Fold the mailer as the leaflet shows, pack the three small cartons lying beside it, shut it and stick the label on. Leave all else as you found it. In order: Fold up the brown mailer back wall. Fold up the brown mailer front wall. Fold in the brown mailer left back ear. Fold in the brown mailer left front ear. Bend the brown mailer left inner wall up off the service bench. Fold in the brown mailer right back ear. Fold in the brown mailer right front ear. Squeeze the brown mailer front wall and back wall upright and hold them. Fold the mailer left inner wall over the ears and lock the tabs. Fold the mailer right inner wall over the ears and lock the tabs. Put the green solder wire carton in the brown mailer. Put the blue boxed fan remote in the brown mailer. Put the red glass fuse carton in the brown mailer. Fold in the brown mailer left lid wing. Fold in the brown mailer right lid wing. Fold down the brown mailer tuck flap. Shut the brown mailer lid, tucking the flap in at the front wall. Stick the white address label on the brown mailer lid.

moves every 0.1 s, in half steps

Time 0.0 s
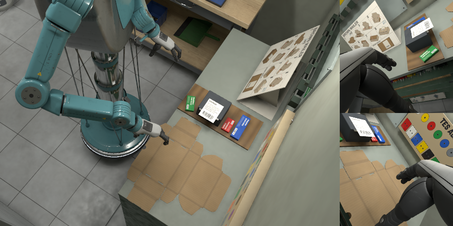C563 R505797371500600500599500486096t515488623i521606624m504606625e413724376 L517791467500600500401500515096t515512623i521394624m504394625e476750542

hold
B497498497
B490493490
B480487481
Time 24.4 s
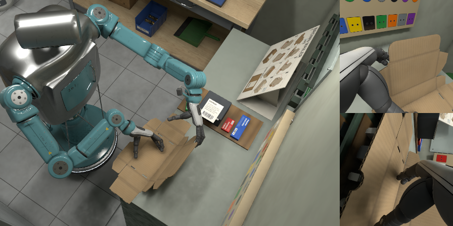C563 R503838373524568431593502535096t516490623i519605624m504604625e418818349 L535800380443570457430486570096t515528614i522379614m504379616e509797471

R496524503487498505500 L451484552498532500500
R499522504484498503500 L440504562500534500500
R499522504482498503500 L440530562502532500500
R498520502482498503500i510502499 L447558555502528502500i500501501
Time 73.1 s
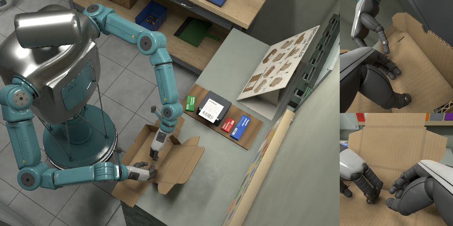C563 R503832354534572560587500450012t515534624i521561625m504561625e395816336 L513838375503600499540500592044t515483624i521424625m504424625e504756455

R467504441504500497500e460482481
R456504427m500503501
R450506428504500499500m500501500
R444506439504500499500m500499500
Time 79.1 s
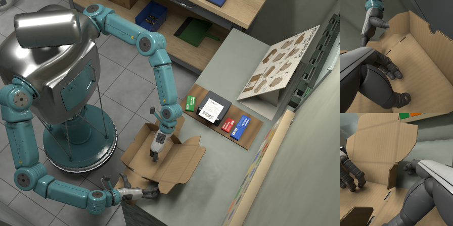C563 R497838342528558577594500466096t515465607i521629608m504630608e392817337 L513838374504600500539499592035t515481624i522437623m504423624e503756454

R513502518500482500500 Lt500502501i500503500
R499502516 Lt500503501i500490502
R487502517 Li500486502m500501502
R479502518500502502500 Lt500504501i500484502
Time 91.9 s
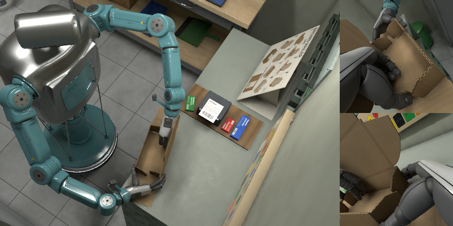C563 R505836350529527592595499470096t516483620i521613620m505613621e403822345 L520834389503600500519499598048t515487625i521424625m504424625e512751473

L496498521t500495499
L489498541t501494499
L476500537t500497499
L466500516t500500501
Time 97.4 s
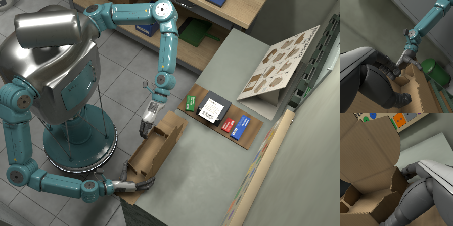C563 R496836351553528580584499445096t516483620i521613620m505612622e380826344 L500812385493591460538539584044t515483624i521424625m504424625e515749489

L493480485461500497500e519564537
L507480493462494493500e516566540
L518484501465488488500e511564549
L530490509471484485500
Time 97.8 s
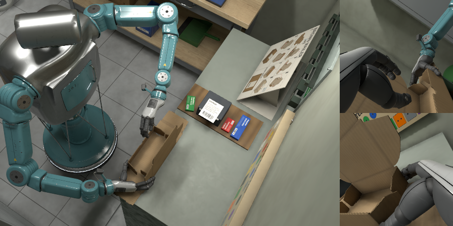C563 R496836351553528580584499445096t516482620i521613620m505612622e380826344 L503807384501578438536557573044t515483624i521424625m504424625e519762498

L538496517476482482500
L544504526484480479500e498564553
L547512536492478477500e494558556
L550520548500480476500e489556559
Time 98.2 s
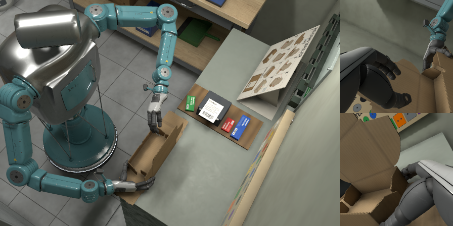C563 R496836351553528580584499445096t516482620i521613620m505612622e380826344 L513808390522571433534559573044t515483624i521424625m504424625e518775508

L549526554505482475500e485550560
L542530559511486473500e482540554
L534534561515488473500e481534552
L528536564518492474500e479528551
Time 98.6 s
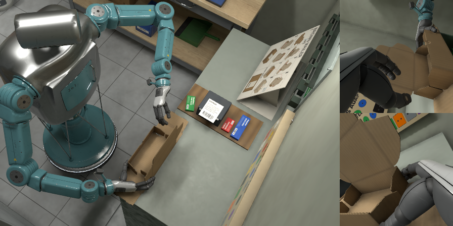C563 R496836351553528580584499445096t516482620i521613620m505612622e380826344 L522815403541570442536546581044t515483624i521424625m504424625e515784520

L522536563520496476500e479524549
L516534562522500478500e478518545
L511532559523504480500e479514541
L506526554521506482500e480510536
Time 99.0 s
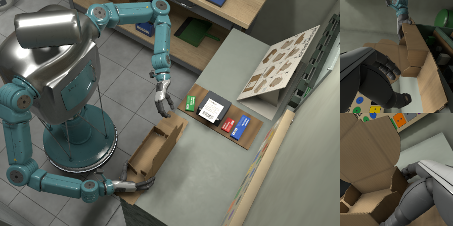C563 R496836351553528580584499445096t516482620i521613620m505612622e380826344 L525822416552571452543527586044t515483624i521424625m504424625e510788530

L503524546520506486500e483506532
L499520539516508489500e486504525
L498516533514508489500e488502521
L497512527511506492500e489502516
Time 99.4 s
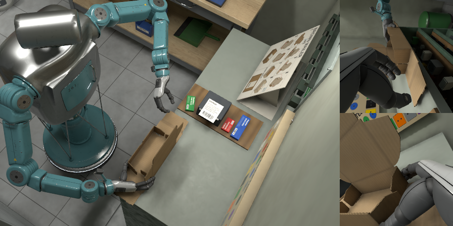C563 R496836351553528580584499445096t516482620i521613620m505612622e380826344 L525825425555572458549513586044t515483624i521424625m504424625e507789536

L497508519507504495500e492500512
L498506511506502497500
hold
hold
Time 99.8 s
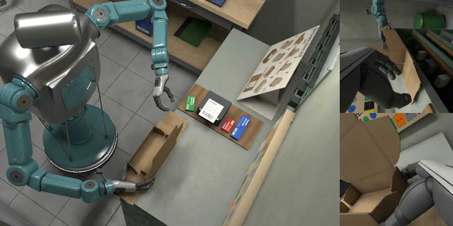C563 R496836351553528580584499445096t516482620i521613620m505612622e380826344 L524826427556572459550509586044t515483624i521424625m504424625e506789537

hold
L492518510492506489500t500498500
L482538522486510480500t500493499i500504500m500502500
L476550527485512476500t500498500i500501500m500501500
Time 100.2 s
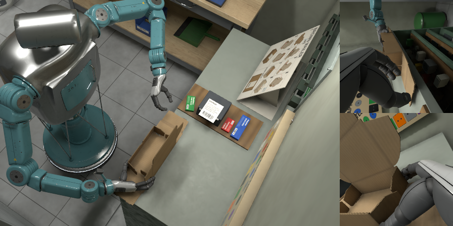C563 R496836351553528580584499445096t516482620i521613620m505612622e380826344 L522831429560564452555510583039t515479624i521425625m504425625e503790541

Ri500489504m499490502 L484554521485512476500t500493499i500504500m500503500
L493562516488512478500t500502500i500500501m500501500
L504568509488508482500
L516560497492504487500i500499500
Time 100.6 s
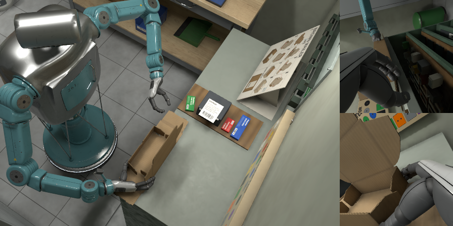C563 R496836351553528580584500445096t516482620i522613620m505612622e380826344 L522843432565550443562508578038t515479624i521426626m504426625e497797545

L526550489496498491500
L535526481499494494500
L535506479500492498500
L523482483498494500500
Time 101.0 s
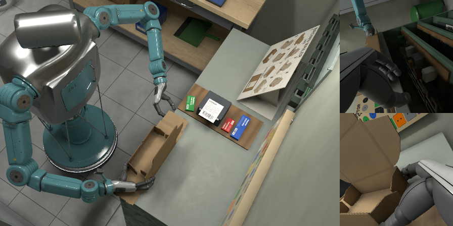C563 R496836351553528580584500445096t516482620i522613620m505612622e380826344 L528847428569547445559507580039t515480624i521426625m504426625e497803541

L510466490496498503500
L503458495497500505500
L504456497497500505500
L501456496497502505500m500499500
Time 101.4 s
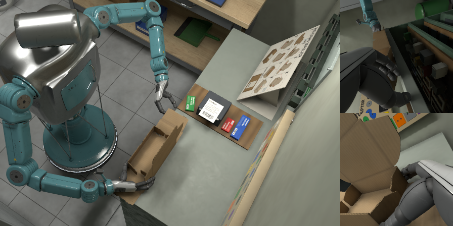C563 R496836351553528580584500445096t516482620i522613620m505612622e380826344 L529839427568547444559511580039t516480624i521426625m504426625e499799541

L501458496499502504500
L502474498498502502500
L500490500
hold
hold
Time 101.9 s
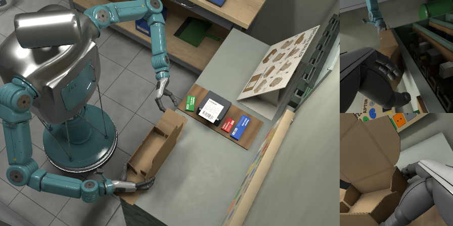C563 R496836351553528580584500445096t516482620i522613620m505612622e380826344 L529834427566548442560513579040t515480624i521426625m504426625e501795541

hold
Rt498506502i499495502m499495501 L500490490497506507500
Rt499500500i500500501m500500501 L500478478494512511500
Rt500499499i500501499m500501499 L505472473490514514500
